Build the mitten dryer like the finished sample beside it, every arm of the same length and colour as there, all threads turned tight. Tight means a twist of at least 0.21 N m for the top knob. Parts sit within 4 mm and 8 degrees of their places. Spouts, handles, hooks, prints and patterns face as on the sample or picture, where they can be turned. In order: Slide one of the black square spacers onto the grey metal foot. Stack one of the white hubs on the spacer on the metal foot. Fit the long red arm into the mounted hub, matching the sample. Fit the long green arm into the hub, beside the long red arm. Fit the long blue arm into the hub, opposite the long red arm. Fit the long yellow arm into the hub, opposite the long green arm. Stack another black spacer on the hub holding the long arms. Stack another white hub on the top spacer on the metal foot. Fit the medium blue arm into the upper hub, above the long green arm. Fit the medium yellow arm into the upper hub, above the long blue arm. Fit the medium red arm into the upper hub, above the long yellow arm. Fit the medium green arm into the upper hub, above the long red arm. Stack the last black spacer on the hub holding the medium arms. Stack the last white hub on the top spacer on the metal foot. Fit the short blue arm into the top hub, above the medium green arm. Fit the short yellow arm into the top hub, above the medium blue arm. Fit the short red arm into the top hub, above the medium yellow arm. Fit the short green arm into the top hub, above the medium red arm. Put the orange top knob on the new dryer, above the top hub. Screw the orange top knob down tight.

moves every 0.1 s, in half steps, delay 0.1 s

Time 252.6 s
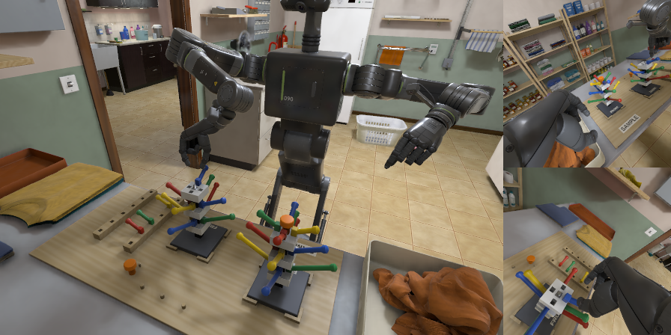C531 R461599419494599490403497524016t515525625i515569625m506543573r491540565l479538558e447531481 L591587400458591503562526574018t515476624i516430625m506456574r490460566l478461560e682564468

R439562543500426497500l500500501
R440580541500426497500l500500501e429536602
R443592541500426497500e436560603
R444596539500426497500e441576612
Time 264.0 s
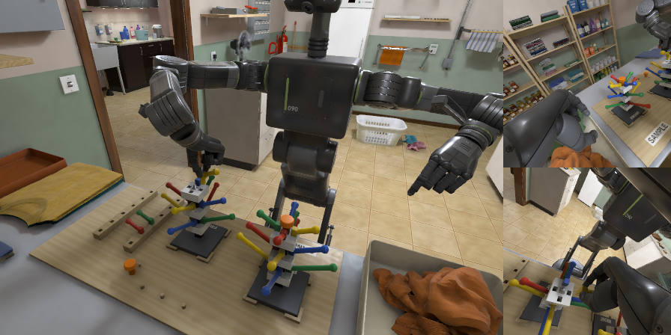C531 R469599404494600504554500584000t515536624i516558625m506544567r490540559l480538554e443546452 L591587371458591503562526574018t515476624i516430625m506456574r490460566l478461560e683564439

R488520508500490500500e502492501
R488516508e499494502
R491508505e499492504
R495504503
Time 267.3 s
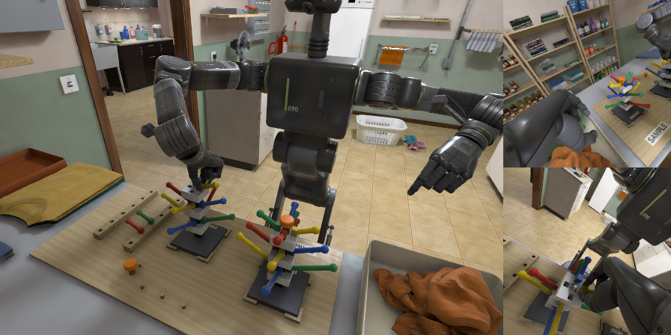C531 R468609406491600505547500588000t514536624i516558625m506544567r490540559l480538554e444548451 L591587371458591503562526574018t515476624i516430625m506456574r490460566l478461560e683564439

hold
hold
hold
hold
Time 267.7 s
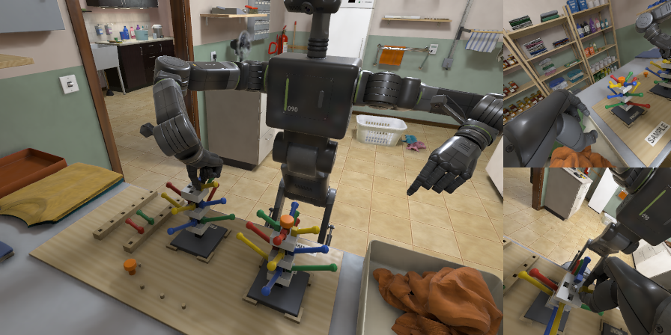C531 R467609406491599505547499588000t514536624i516558625m506544567r490540559l480538554e444547451 L591587371458591503562526574018t515476624i516430625m506456574r490460566l478461560e682564439

Rt505534483i506466481
Rt502516494i503484494l500499500
Rt500499500i499500500l500500501
Ri499501500l500501500
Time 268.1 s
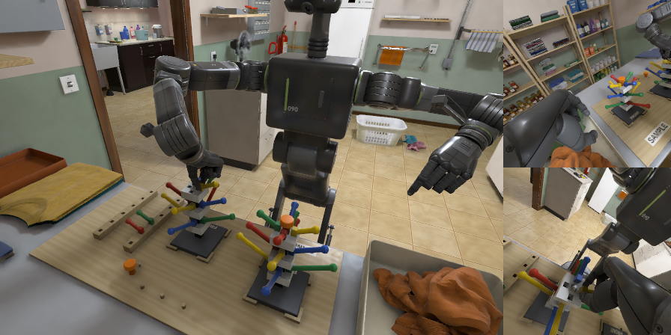C531 R467609406491599505547499588000t514536624i517558625m506544567r490540559l480538554e444547451 L591587371458591503562526574018t515476624i516430625m506456574r490460566l478461560e683564439

Rt500498500i499501500l500501500
R497498503t500499500i500502500
R499494502t500497500i500503500
R500490500t500491500i499510499m500500502r500500502l500500502
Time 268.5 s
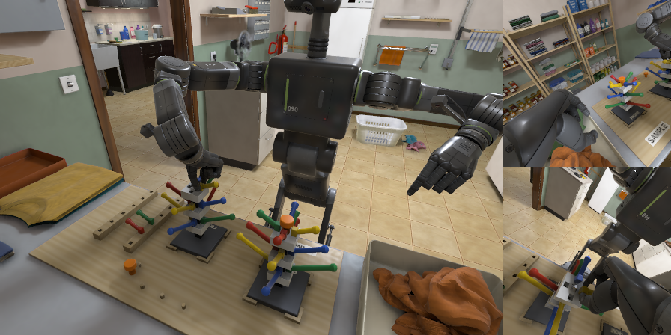C531 R467609406491599505547499588004t514533624i516560626m506544567r490540559l479539554e444548451 L591587371458591503562526574018t515476624i516430625m506456574r490460566l478461560e683564439

R503480500t501492500i499508500m500499504l501499502
R506468499t501495500i499505500m500498504r500501504l500500502
R506462499500508500500m500499503r500500504l500500502
R503462500500518500500m500500502r500500504l500500502
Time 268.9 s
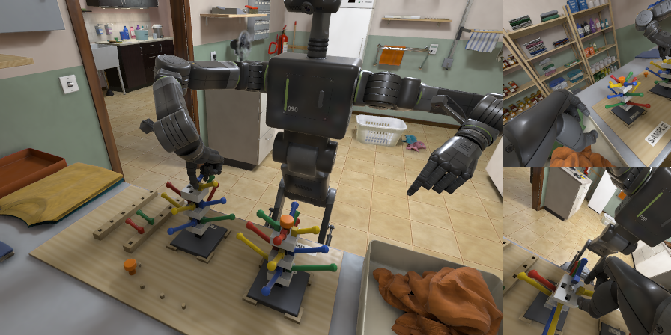C531 R468605405491599505547499588015t515525624i515569626m506542570r490540561l479538556e445546451 L591587371458591503562526574018t515476624i516430625m506456574r490460566l478461560e682564439

R491470505500536500500e486486517
R477480509500552500500m500501502r500500502l501500502e473488532
R463490513500566500500e461498548
R455496517498576499500l500501501e452502559
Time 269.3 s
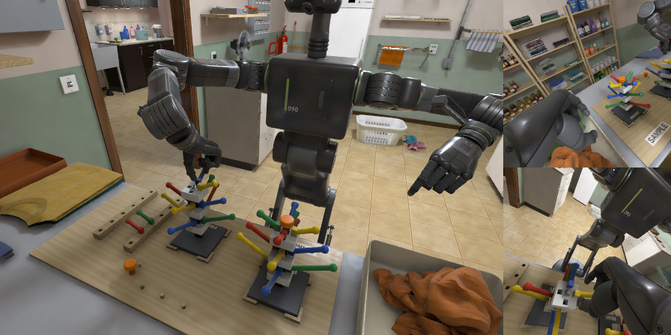C531 R467600406493599507566499575015t515525624i515569626m507542572r490540565l479538558e442543455 L591587371458591503562526574018t515476624i516430625m506456574r490460566l478461560e683564439

R451500519500580500500m500501502l500501501e450502573
R449500520500582500500e451504579
R451502519500580500500e455504582
R451502519498582499500e459500588
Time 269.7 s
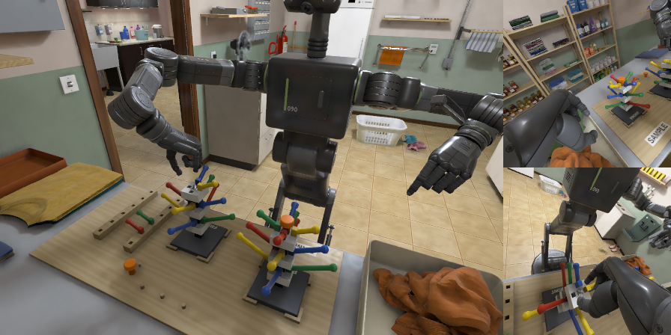C531 R457599409497599510596500529016t515525624i515569626m507543574r490540566l479539559e432544468 L591587371458591503562526574018t515476624i516430625m506456574r490460566l478461560e682564439

R451502519500580500500
R449508518500582500500
R449520512500582500500
R451532506500580500500e483510577
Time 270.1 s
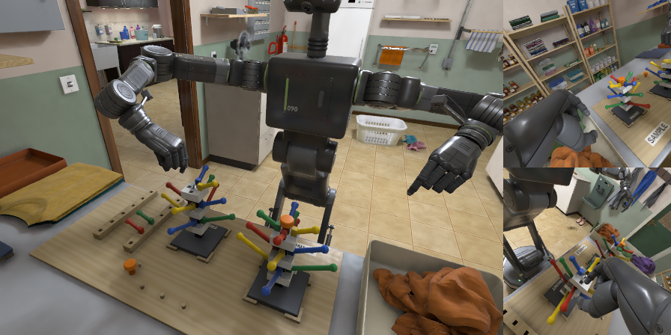C531 R447601412503599510596500472016t515525624i515569626m507544575r490540566l479539560e424545486 L591587371458591503562526574018t515476624i516430625m506456574r490460566l478461560e683564439

R450550500500580500500e488514565
R451562496500580500500e491518555
R450570492500582500500e495514547
R450572492500582500500e496512536
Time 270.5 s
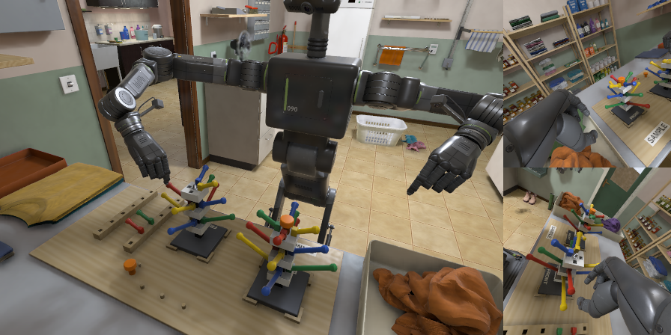C531 R437610412508599507565500424016t515525624i515569626m507544575r490540566l479539560e421548500 L591587371458591503562526574018t515476624i516430625m506456574r490460566l478461560e683564439

R450572492500580500500e497518529
R452572492500580500500e498520519
R455568492499574502500e499512504
R461560491499566502500e499508492
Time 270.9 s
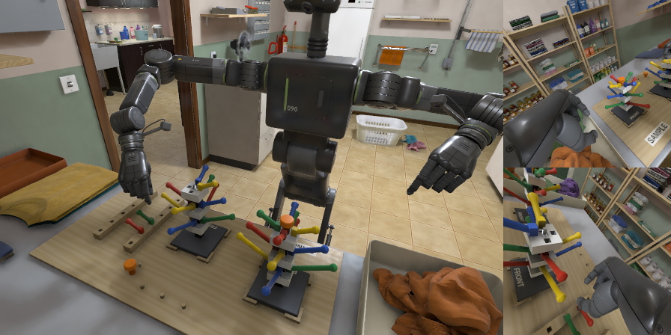C531 R427625411512599502512501401016t515525624i515569626m507544575r490540566l479539560e421551506 L591587372458591503562526574018t515476624i516430625m506456574r490460566l478461560e683564439

R465558492502560501500e499518486
R467562493502558501500e500532482 Le498506499
R469562493500548503500e501536480
R478552495499534502500
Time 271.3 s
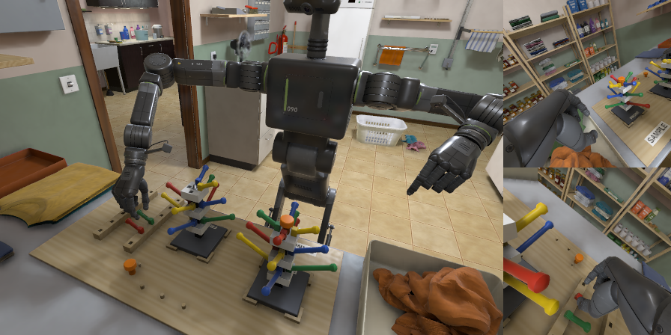C531 R420638409511599498469501405016t515525624i515569626m507544575r490540566l479539560e421555504 L591587372459591503562526574018t515476624i516430625m506456574r490460566l478461560e682565439

R490542497500520500500
R496528499
R497516500
hold
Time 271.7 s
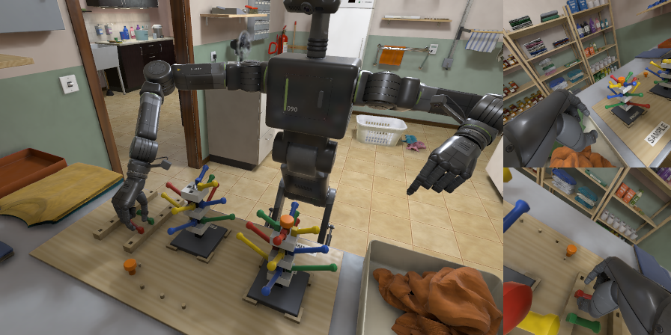C531 R417647408510599495453501412016t515525624i515569626m507544575r490540566l479539560e421560501 L591587371459591503562526574018t515476624i516430625m506456574r490460566l478461560e682565439

hold
hold
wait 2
R501498498
hold
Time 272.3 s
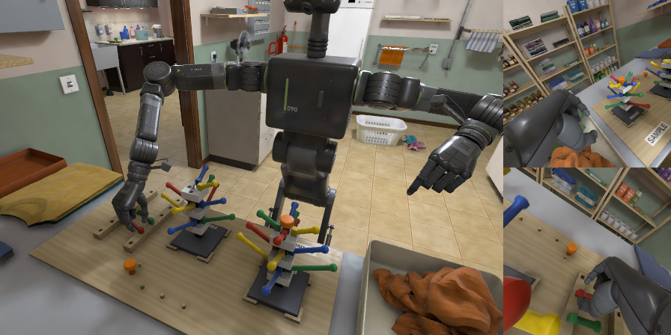C531 R417648408510599495453501412016t515525624i515569626m507544575r490540566l479539560e421560500 L591587371458591503562526574018t515476624i516430625m506456574r490460566l478461560e682565439

hold
hold
R500504500t500505500i500494500
R500508500
R500514503i500494500
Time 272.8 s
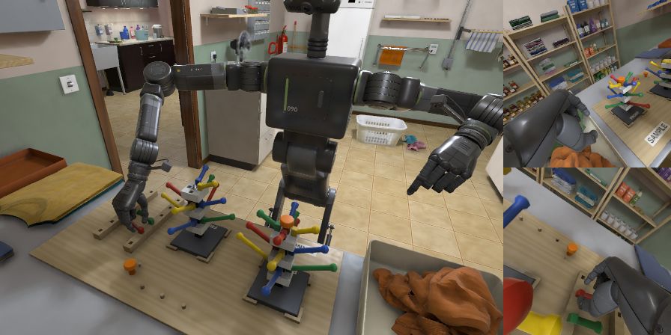C531 R417648408510599495453501412012t515527624i515566626m507544575r490540566l479539560e421560500 L591587371458591503562526574018t515476624i516430625m506456574r490460566l478461560e682565439

R500516503500502500500t500504500i501494500
R500516503t500503500i501494500
R499510502t500503500i501494500
R499506502t500504500i501494500
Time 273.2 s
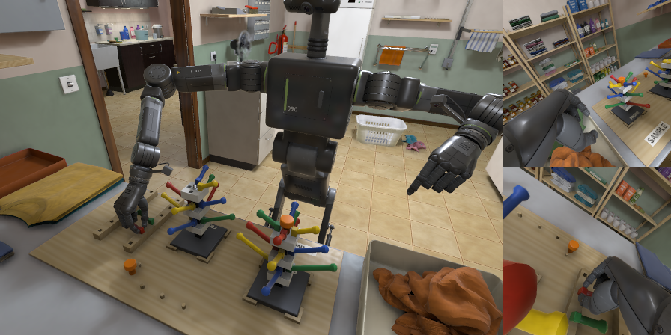C531 R417652409510599495452501412005t515532624i516559626m507544575r490540566l479539560e421562499 L591587371458591503562526574018t515476624i516430625m506456574r490460566l478461560e682565439

Rt500507498i501492497m500500499
Rt502522492i504478490m500500497r500500497l500500498
Rt504534483i507466480
Rt505537481i508464478m500500497l501500497
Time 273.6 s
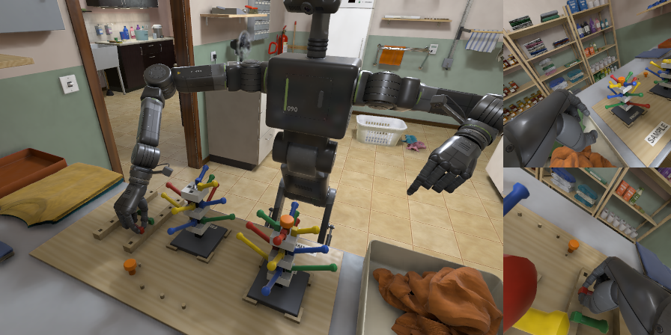C531 R417652409510599495453501412001t515534624i516557625m507544573r490540565l479539559e421563499 L591587371458591503562526574018t515476624i516430625m506456574r490460566l478461560e682565439

Rt505537480i508463477m500500497r500500497l501501497
Rt505537481m500500497
Rt505536481m500500497r500500497l500500498
R500500500501500498500i508462477m500500497r500500497l500500498
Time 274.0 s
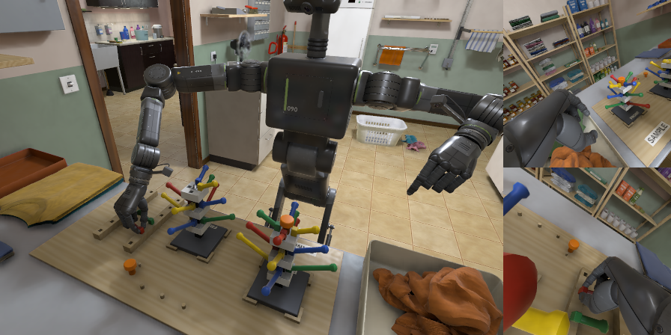C531 R417652409510599495453501412000t515535624i516557625m507544569r491540561l479540555e421563499 L591587371458591503562526574018t515476624i516430625m506456574r490460566l478461560e682565439

hold
Rm500500497r500501497l500501498
hold
Rm500500498l501498501
hold
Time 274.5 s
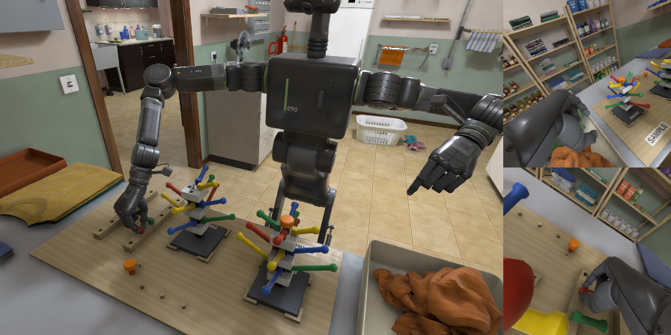C531 R417652409511599496453501412000t515535624i516557625m507544565r491541558l479541553e421562499 L591587371458591503562526574018t515476624i516430625m506456574r490460566l478461560e682565439

hold
hold
Rl501500500
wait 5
R499494502
R499486502
R502474501
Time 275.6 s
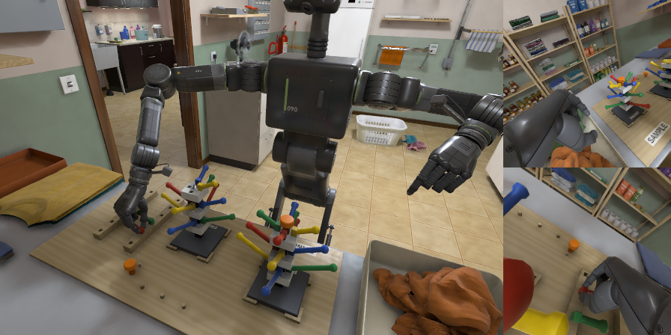C531 R417652409511599496453501412000t515535624i516557626m507544565r491541558l480538554e421562499 L591587371458591503562526574018t515476624i516430625m506456574r490460566l478461560e682565439

R503462500500498500500
R508448496500490500500
R518438491502480501500e498466509
R532428483500464503500e499460502 Le502494501
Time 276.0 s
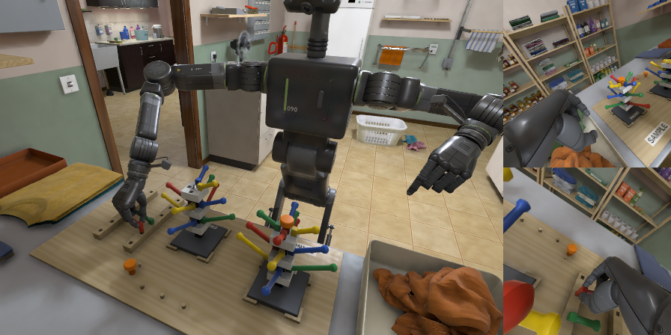C531 R417645409511599496455501411000t515535624i516557626m507544565r491541558l480538554e421559502 L591587371458591503562526574018t515476624i516430625m506456574r490460566l478461560e682565439

R546422476500448503500
R558414470500434500500
R564414467500426500500
R568410465499422502500
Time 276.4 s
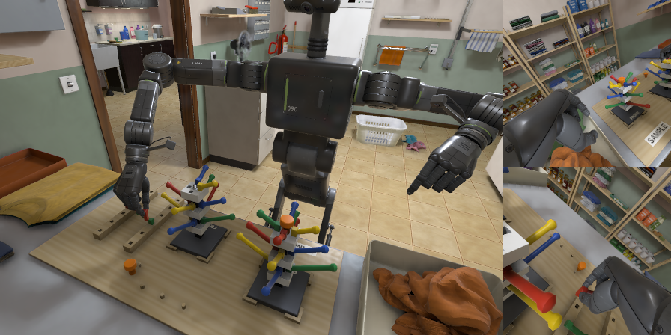C531 R426629404510600500487501401000t515535624i516557626m507544565r491541558l480538554e421552501 L591587371458591503562526574018t515476624i516430625m506456574r490460566l478461560e683564439

R569410466499420502500
R571412470499420502500
R574418476499420502500e513486441
R576430490499420502500e515484445
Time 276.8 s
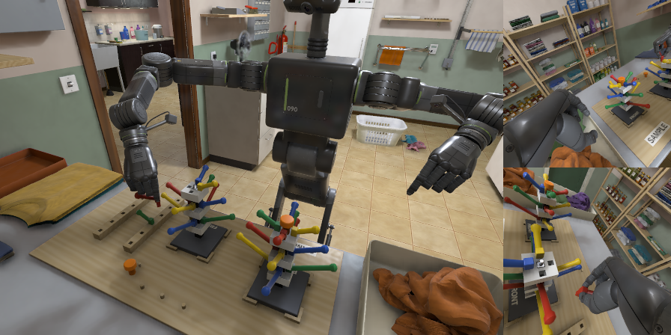C531 R440611398507600504541501409000t515535624i516557626m507544565r491541558l480538554e422551493 L591587371458591503562526574018t515476624i516430625m506456574r490460566l478461560e683564439

R573444503499424502500e515486450
R566468518500436500500
R554488526498452499500
R535506526498472499500
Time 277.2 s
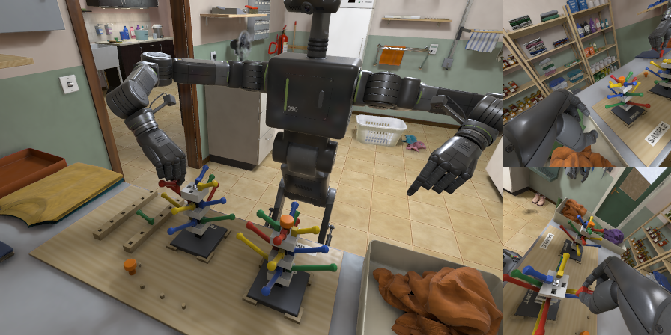C531 R455600398504600506581501441000t515535624i516557626m507544565r491541558l480538554e425548483 L591587371458591503562526574018t515476624i516430625m506456574r490460566l478461560e683564439

R518514522500486500500
R507516516
R504512511
R502506504
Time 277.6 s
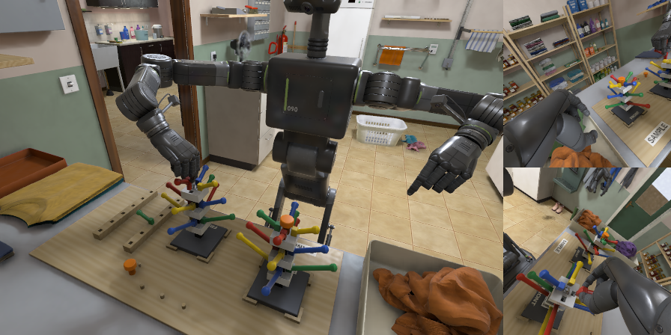C531 R460602402503600506588500453000t515535624i516557626m507544565r491541558l480538554e425550483 L591587371458591503562526574018t515476624i516430625m506456574r490460566l478461560e683564439

hold
hold
hold
R497500503
R497504503501502496500
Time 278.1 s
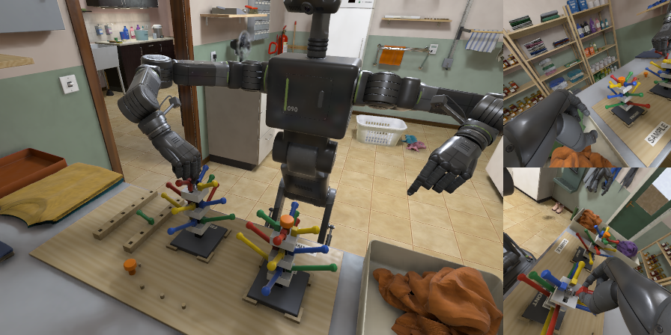C531 R461603403503600506588500453000t515535624i516557626m507544565r491541558l480538554e425550484 L591587371458591503562526574018t515476624i516430625m506456574r490460566l478461560e683564439

R497506503502502494500
R497506503
R499506502
R500510503
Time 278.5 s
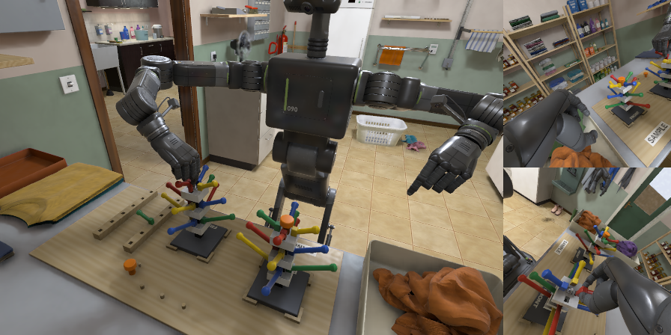C531 R460604403506600507588499452000t515535624i516557626m507544565r491541558l480538554e424551484 L591587371458591503562526574018t515476624i516430625m506456574r490460566l478461560e683564439

R500512500
R499512502
R499512502
R499514502
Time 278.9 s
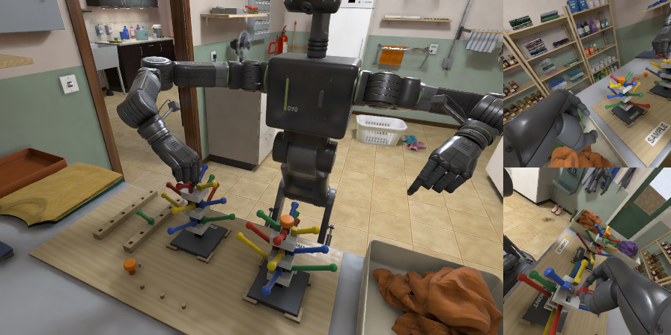C531 R461606403506600507588498452000t515535624i516557626m507544565r491541558l480538554e424552484 L591587371458591503562526574018t515476624i516430625m506456574r490460566l478461560e683564439

R499516502500498500500
R499518502
R499520502
R499520502e501502498
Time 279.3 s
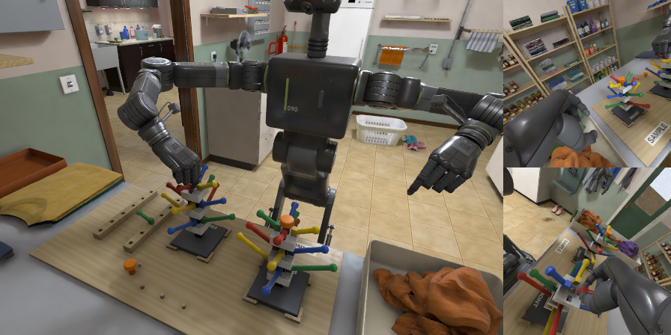C531 R461607403506600507588498453000t515535623i516557626m507544565r491541558l480538554e424553484 L591587371458591503562526574018t515476624i516430625m506456574r490460566l478461560e683564439

R499520502501498498500e501502496
R499520502
R499520502
R500524503
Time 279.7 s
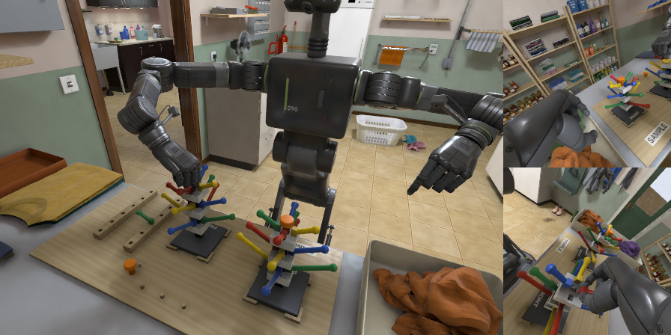C531 R461609403506600507588498453000t515535623i516557625m507544565r491541558l480538554e424553483 L591587371458591503562526574018t515476624i516430625m506456574r490460566l478461560e683564439

R499498502
hold
hold
hold
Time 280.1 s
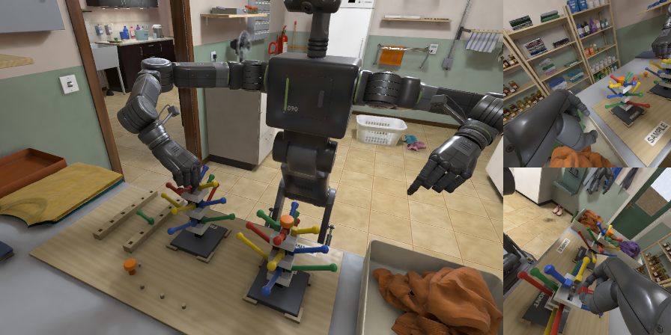C531 R461609403506600507589498454000t515535623i516557625m507544565r491541558l480538554e425553483 L591587371458591503562526574018t515476624i516430625m506456574r490460566l478461560e683564439

hold
hold
R499500502t503519493i504479491l500499500
Rt501500500i500499500l500500501
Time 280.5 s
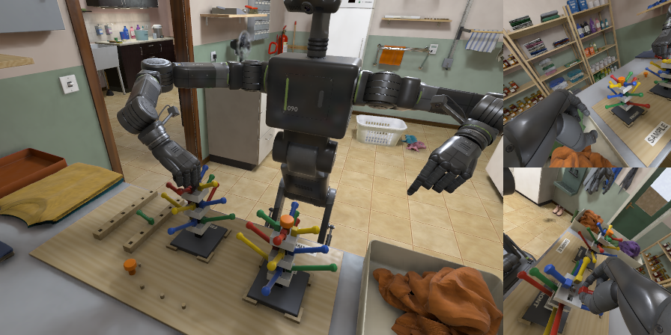C531 R461609403506600507589498454000t515535623i516557625m507544565r491541558l480538554e424553483 L591587371458591503562526574018t515476624i516430625m506456574r490460566l478461560e683564439

Rt500499500i500501500l500501500
Rt500499500i500502500l500501500
Rt500499500i500502500
R499498502t500498500i500502500
